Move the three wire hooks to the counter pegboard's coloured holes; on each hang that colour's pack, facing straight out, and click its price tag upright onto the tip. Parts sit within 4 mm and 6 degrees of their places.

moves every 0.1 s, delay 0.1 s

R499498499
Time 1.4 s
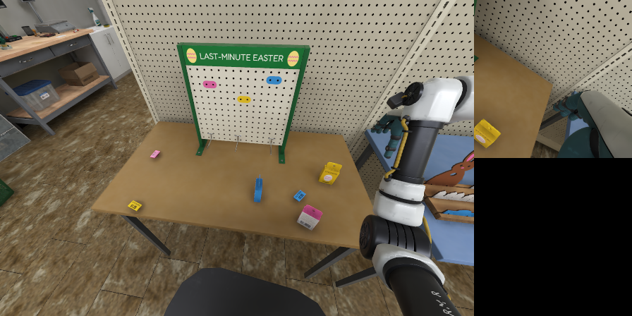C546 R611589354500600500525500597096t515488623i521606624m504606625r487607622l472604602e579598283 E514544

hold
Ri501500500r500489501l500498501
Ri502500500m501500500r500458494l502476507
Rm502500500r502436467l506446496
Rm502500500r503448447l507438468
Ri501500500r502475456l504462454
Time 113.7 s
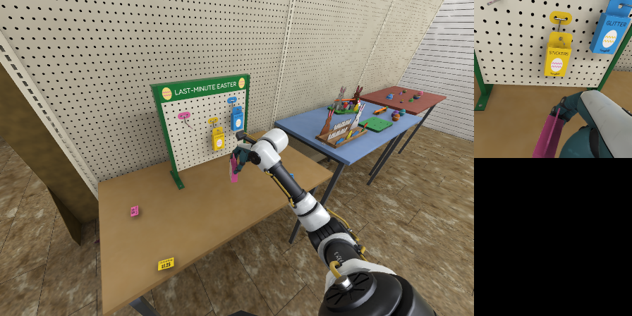C537 R498609391454589497493500600051t515513624i523579625m506579625r490542556l478542551e552616313 E466534

R468479504500530499500
R468478504499530499500
R468478504499530499500
R468479504499529499500
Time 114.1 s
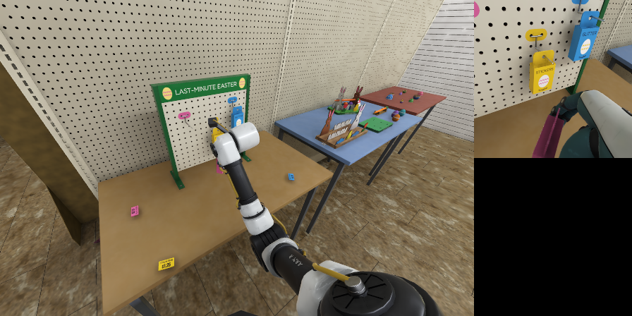C537 R486600395457589516535500594051t515513624i523579625m506579625r490542556l478542551e513615311 E466534

R468480504500529499500
R469481504500527499500
R471481504500525499500
R475483505500522499500
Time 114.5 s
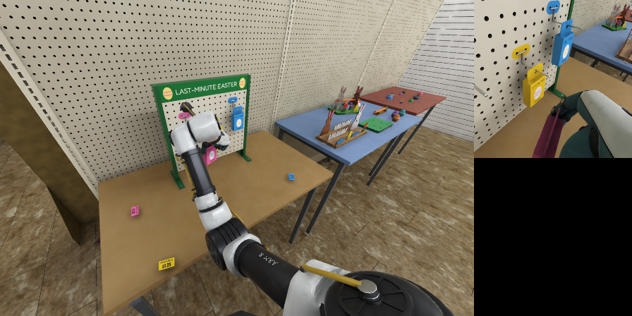C537 R474593398467589531569500573051t515513624i523579625m506579625r490542556l478542551e492603310 E466534

R478486506500518499500
R480492511500511500500
R483495516501506500500
R490498511
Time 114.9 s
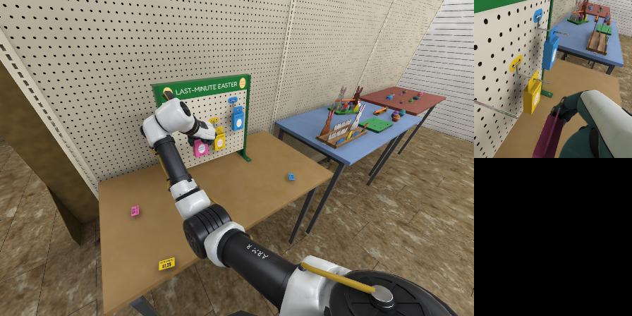C537 R466589402475589538583500556051t515513624i523579625m506579625r490542556l478542551e485592312 E466534

R496498503
hold
hold
R494499504499500499500
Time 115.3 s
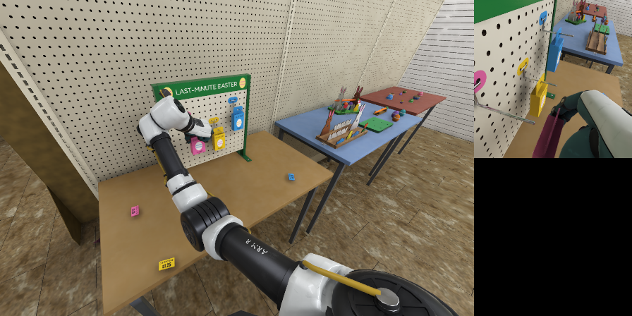C537 R464589404475589538584499555051t515513624i523579625m506579625r490542556l478542551e485591313 E466534

R489499511498500498500
R489499512
R491499510
R492499510
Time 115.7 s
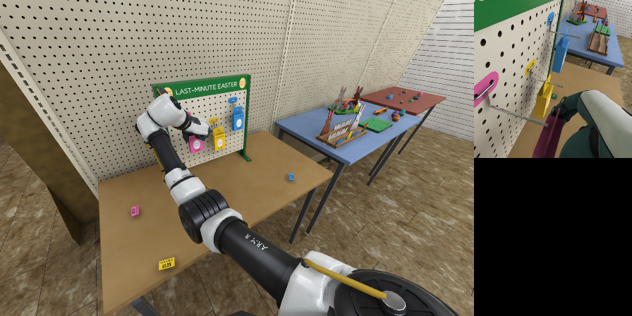C537 R460589409477590536584499555051t515513624i523579625m506579625r490542556l478542551e484584315 E466534

R491499511
R491499513
R490500514
R491500512
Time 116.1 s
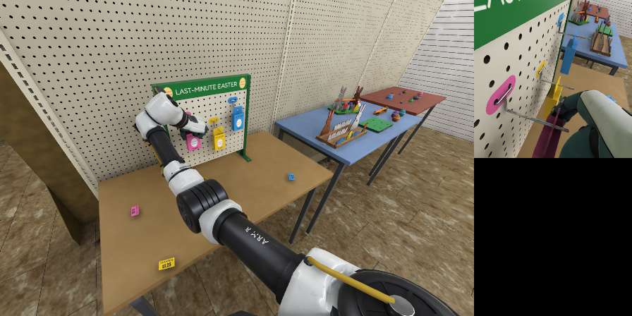C537 R457590414477590537584499555051t515513624i523579625m506579625r490542556l478542551e483576318 E466534

R493501508
hold
hold
hold
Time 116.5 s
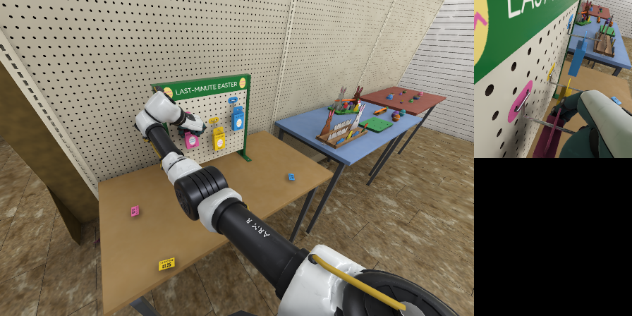C537 R454590418477590537584499555051t515513624i523579625m506579625r490542556l478542551e483572319 E466534

hold
Rt501509499i500495499m500495499
Rt500503500i500498500m500498500
Rt500499500i500501500m500501500
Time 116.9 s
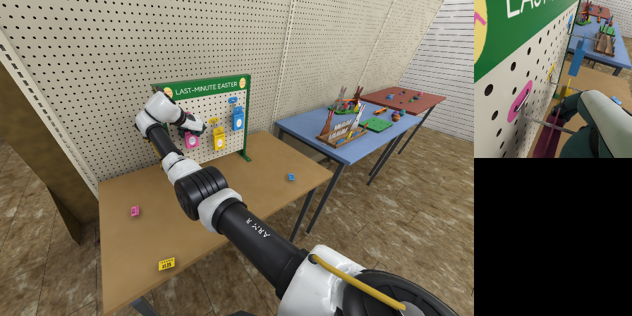C537 R454590418477590537584499555053t516512624i524580625m507580626r490542556l478542551e483572319 E466534

Rt500497500i500503500m500503500
Rt500495500i500505500m500505500
Rt500490500i500510500m500510500r500500503l501498502
Rt500493500i500508500m500508500r500499504l501497503
Rr500498508l501498505
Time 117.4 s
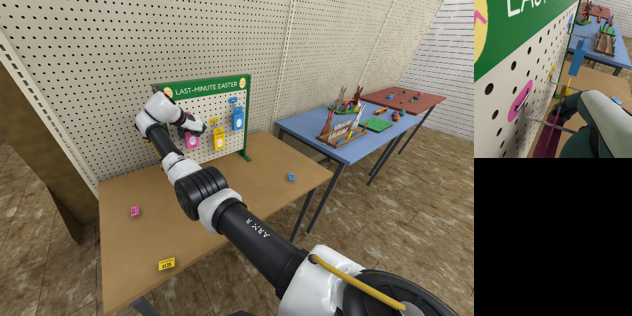C537 R454591418477590537584499555068t515505624i524588626m507587626r490542557l478541552e483572319 E466534

Ri500501500
Rt500501500l500500503
Rr500500502
R503498494r500500502l500500502
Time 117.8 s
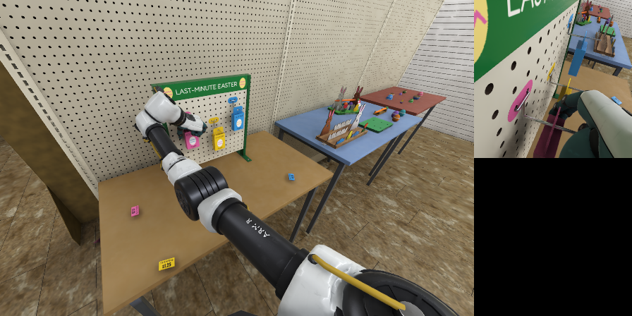C537 R454590418477590537584499555072t515503624i524590626m507590625r490540564l479539557e483572319 E466534

R506498489
R508498485l500500502
R509498484
R512498481
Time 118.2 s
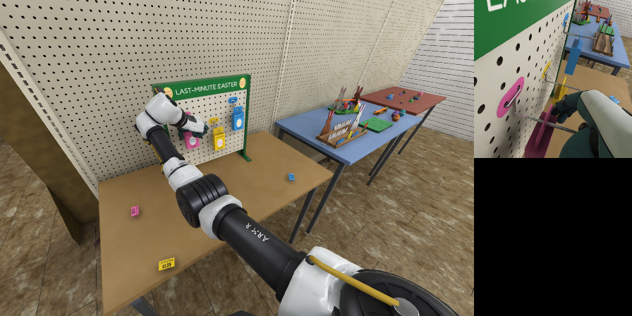C537 R457590414477590537584499555072t515504624i524590626m507590625r490540566l478539559e483580317 E466534

R514498478
R514498478499500500500
R511499481
R506499488
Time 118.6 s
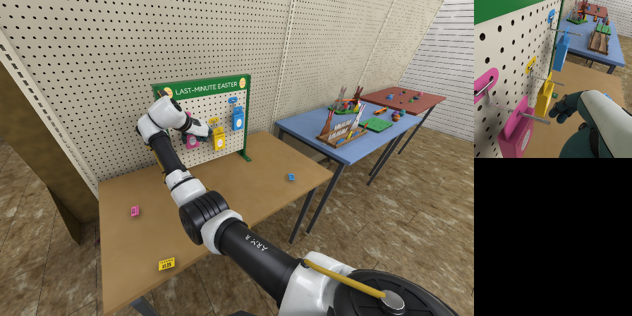C537 R462590406477590536584500555072t515504624i524590626m507590625r490540566l478539559e484590313 E466534

hold
R500498498
hold
hold
R513503501500497498500t500499500i500501500m500501500
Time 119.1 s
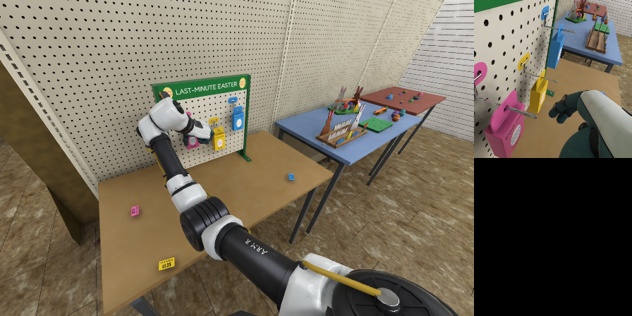C537 R463591404477590536584500555072t515504624i524590626m507590625r490540566l478539559e484591313 E466534

R527508504499494497500
R541514507498492496500
R548516508497491496500
R552518508497490495500
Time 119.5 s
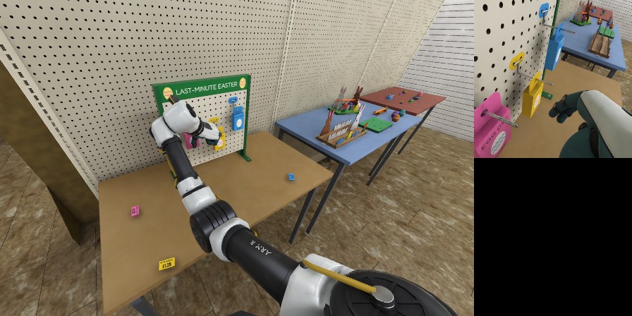C537 R476595406478592532578497562073t515503624i524591626m507591625r490540566l478539559e495599315 E466534

R552518508497489495500
R552518509497489494500
R552518509497489494500
R552519508497489495500
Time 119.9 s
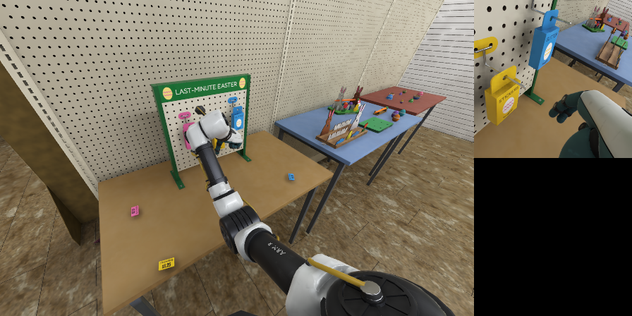C537 R497604410480595524568495574073t515503624i524591626m507591625r490540566l478539559e513608319 E466534

R552519508497490495500
R552518508496490495500
R551517509497489495500
R552518508497489495500
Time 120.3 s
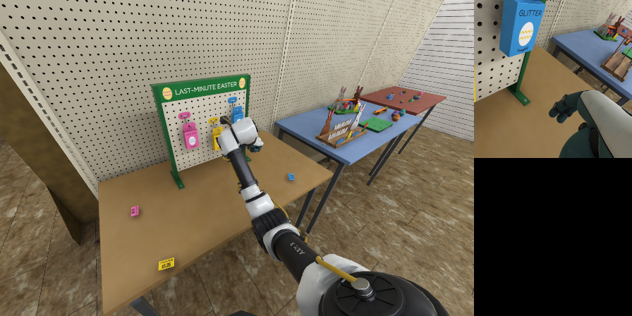C537 R519612413484597516555495583073t515503624i524591626m507591625r490540566l478539559e536611320 E466534

R552519508497490494500
R553518508497490494500
R552518509497489495500
R552518509497489495500
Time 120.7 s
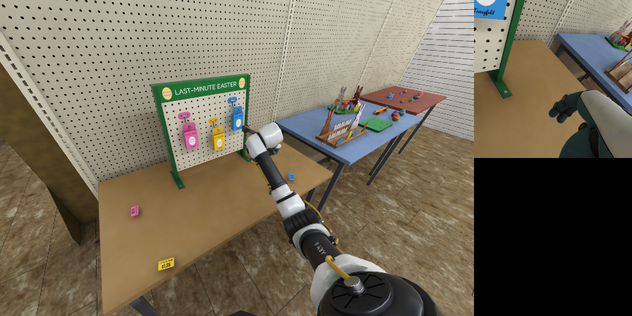C537 R540621417490599510541496591073t515503624i524591626m507591625r490540566l478539559e558608319 E466534

R552518508497490495500
R551518508497490495500
R551519508497489495500
R547520507498490495500
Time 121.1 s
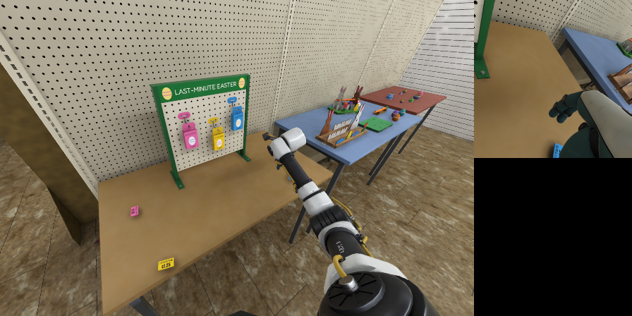C537 R562629421495600503527498596073t515503624i524591626m507591625r490540566l478539559e571601318 E466534

R541522506498492496500
R528524504499495497500
R514523501500497498500
R504515499
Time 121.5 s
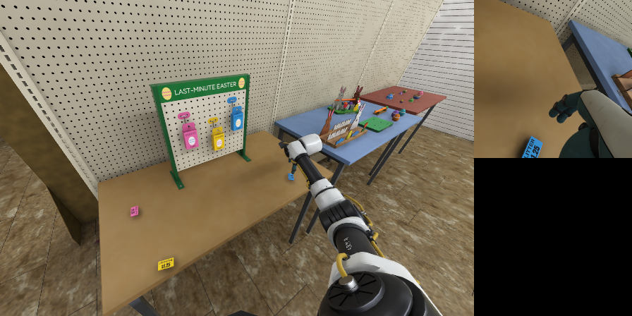C537 R577640423500600500517500599073t515503624i524591626m507591625r490540566l478539559e572599318 E466534

hold
R499498498
hold
hold
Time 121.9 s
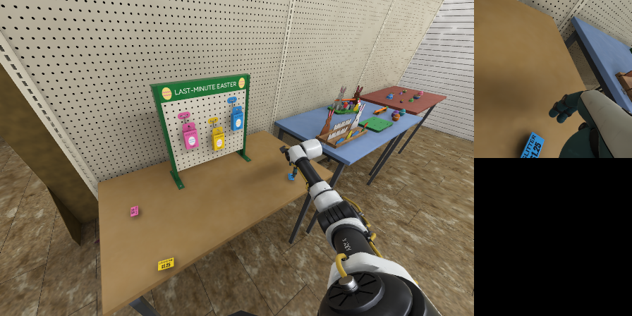C537 R577643423501600500516500599073t515503624i524591626m507591625r490540566l478539559e571600318 E466534

R499507497t500505500i500496500m500495500
R499516496
R499520496t500505500i500496500m500495500
R500516497500501501500t499505500i500496500m500495500
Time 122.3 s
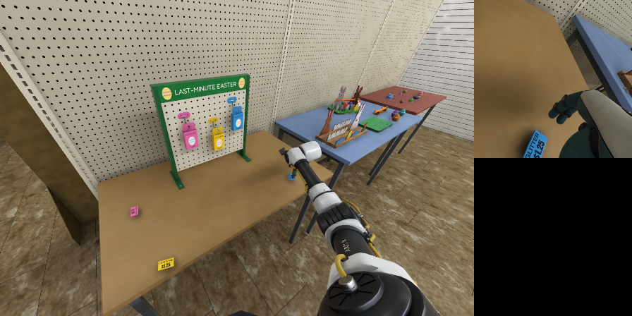C537 R577647423501600500516500599065t516507624i524588626m507587625r490540566l478539559e570602317 E466534

R499513498t499505500i500496500m500495500
R500510498500500500500i500496500m500495500
R500505498t500504500i500495500m500495500
Rt500504500i500495500m500495500
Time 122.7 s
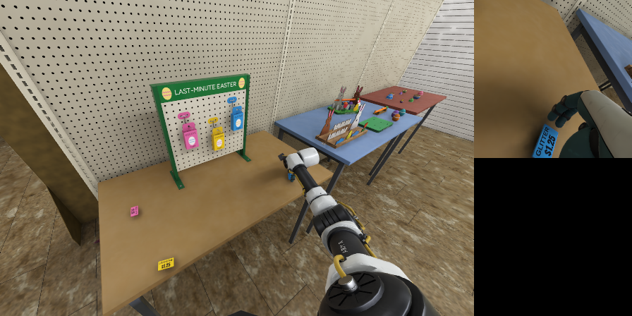C537 R577653422500600500516500599055t515512624i524583626m507581626r490540566l478539559e568603317 E466534

Rt500504500i500495500m500495500
Rt500504500i500495500m500494500
Rt500504500i500495500m500495500
Rt500499500i500495500m500500499
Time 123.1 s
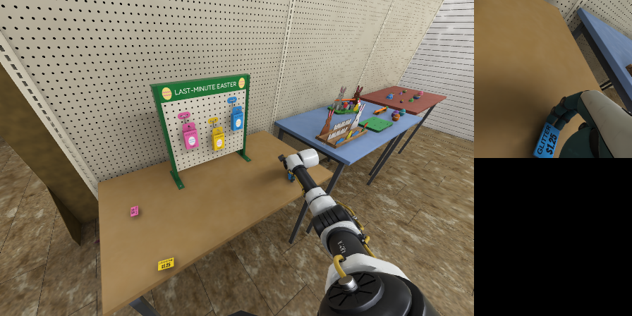C537 R577654422500600500516500599046t515515624i524577626m507576626r490540566l478539559e568603317 E466534

Ri500494500
R499496498t500504499i500499499m500497499
R499484498t501511499i500498499m500494499r500500498l501500498
R497469499501501502500t501515498i499497499m500493499r500500497
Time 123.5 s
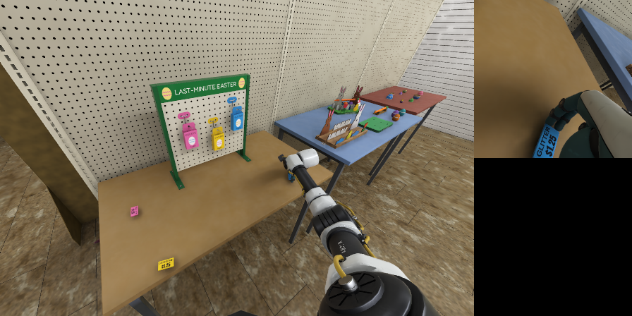C537 R577653422500600500516500599045t515514624i524574625m507575625r490540566l478539559e569603317 E466534

R491459499504504506500i499495500l501501497
R483456499508506512500m499493499r500500497
R475455500511509517500i500494499r500500497l501500498
R470456500513510520500t501511499l500500498
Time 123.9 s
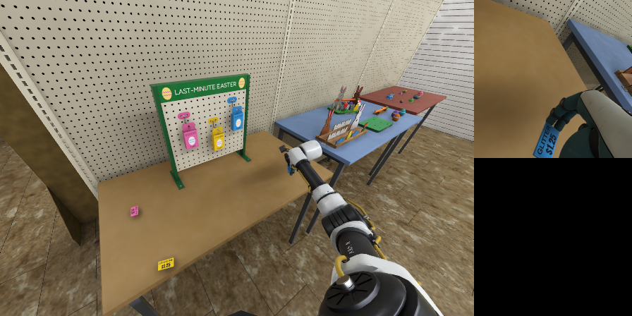C537 R572637423489599508523494597044t515516624i523575626m506575625r490540562l479540556e579599314 E466534

R467457500514511522500m500493498r500500497l500500498
R467458500514511523500
R467458501513511523500t500512498r500500497l500501498
R466457501514511522500
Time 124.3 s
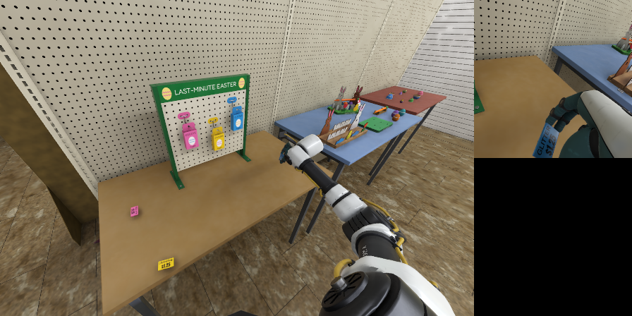C537 R558620425463588531541485590044t515515624i524574625m506574625r491540559l479540554e586596309 E466534

R465458501514512522500
R465459501514512523500r499501499l500501498
R465460501514511522500
R465460501514511522500
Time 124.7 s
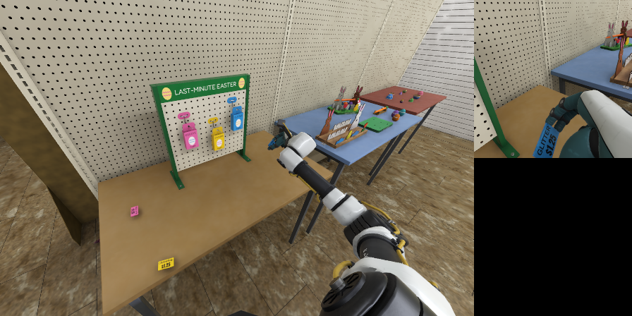C537 R543603427446565554560484579044t515515624i524574625m506574625r490541557l478541552e582601309 E466534

R465460501514511522500r500501499
R465460502514511522500
R466462502513511520500
R468466502512510518500r500502499
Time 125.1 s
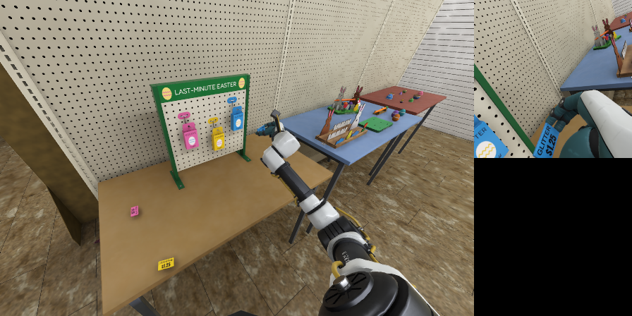C537 R529586429441535573575491565044t515515624i524574625m506574625r490542557l478541551e563611313 E466534

R472471502511508516500
R475476504509507514500
R479483510506505509500
R482491514504503505500
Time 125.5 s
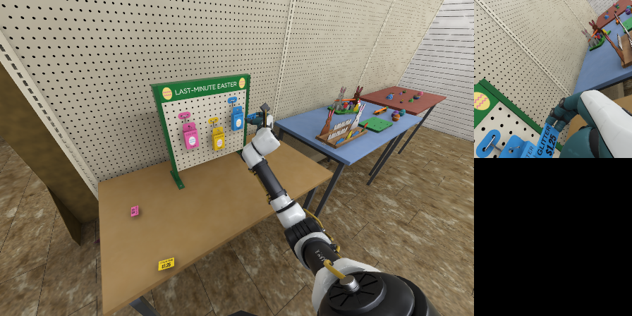C537 R518574431445512583583499556044t515515624i524574625m506574625r490543556l478541551e544614316 E466534

R490496511
R496498503
hold
hold
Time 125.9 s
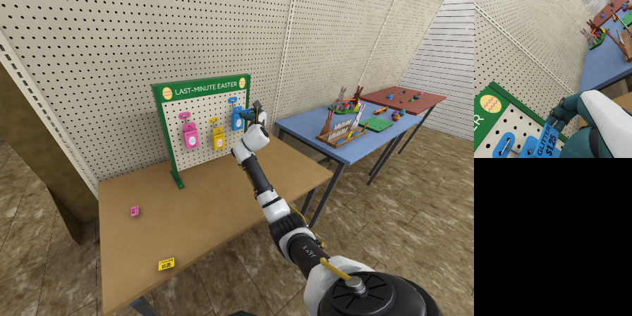C537 R515573435446509584584500554044t515515624i524574625m506574625r490543556l478541551e540613318 E466534

hold
hold
R499498500499500499500
R498498501498500498500
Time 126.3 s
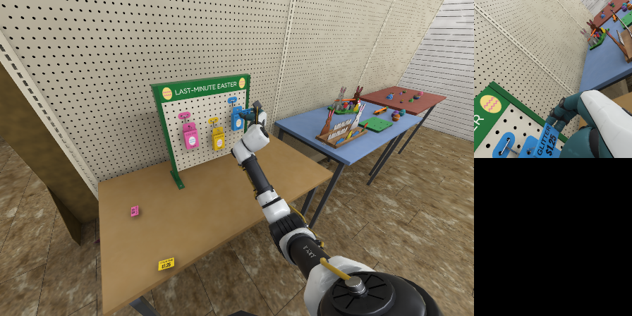C537 R514573435446509584584500554044t515515624i524574625m506574625r490543556l478541551e540613318 E466534

R498497501497500497500
R498498501497500497500
R497498502498500498500
R497498503498500498500
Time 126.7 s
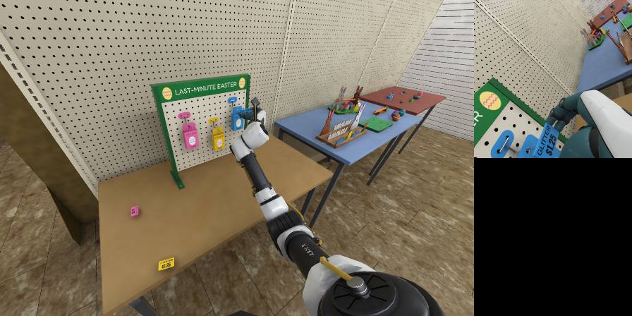C537 R514573437446514583584499554044t515515624i524574625m506574625r490543556l478541551e538611319 E466534

R497497503
R497498502
R496499502
R497498502
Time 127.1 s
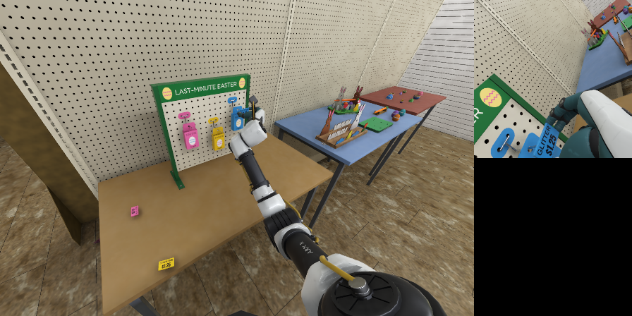C537 R512573438447516583584499554044t515515624i524574625m506574625r490543556l478541551e535610320 E466534

R497498503
R497498503
R497499503
R497498502
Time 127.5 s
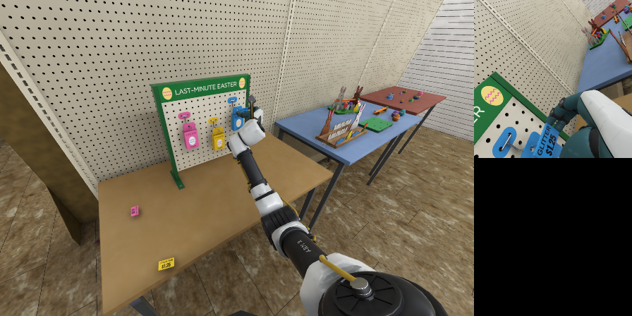C537 R511574440447516583584499554044t515515624i524574625m506574625r490543556l478541551e534609321 E466534

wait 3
R499498499
hold
R499497498
R500497497501500500500
hold
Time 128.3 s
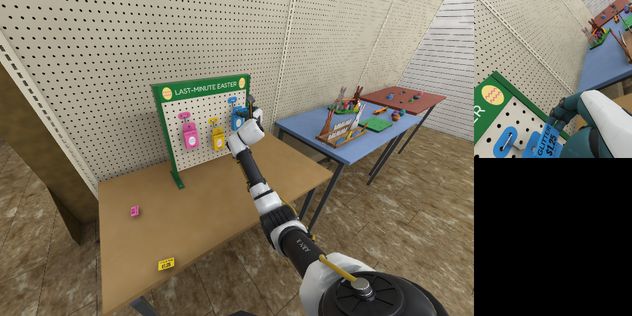C537 R511573441447516583584499554044t515515624i524574625m506574625r490543556l478541551e533609321 E466534

hold
hold
R500497498
Rt501509499i499497500m500495498
Rt500503500i500499500m500498500
